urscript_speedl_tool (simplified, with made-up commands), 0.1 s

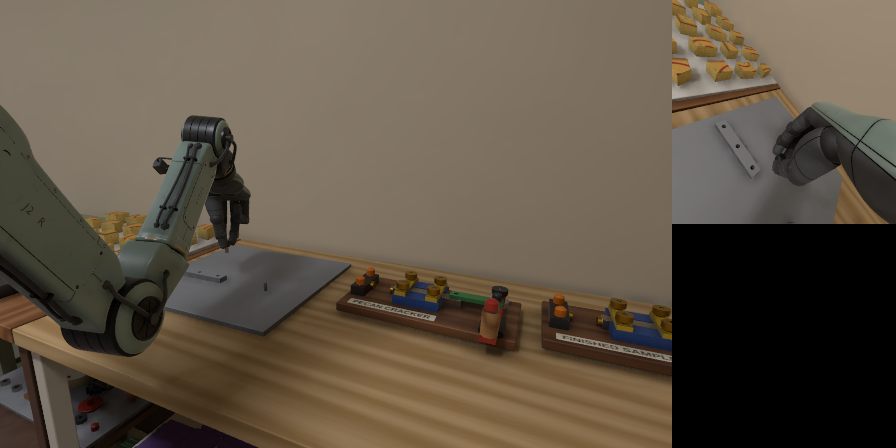R -247 253 870, 0 100 1, 5 -1 100, 5, tips 20 43 148, 31 66 150, 8 68 150, -13 51 68. Base. Camera 362, 0 24 97, 100 0 0

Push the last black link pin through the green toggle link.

speedl(in_tool([-0.238, -0.065, 0.003, -0.06, -0.03, 0.20]), a=5)
rq_move(255)
set_thumb([0.000, 0.000, 0.000])
set_index([0.000, 0.000, 0.000])
set_middle([0.000, 0.000, 0.000])
set_ring([0.000, 0.000, 0.000])
set_base([0.000, 0.000, 0.00])
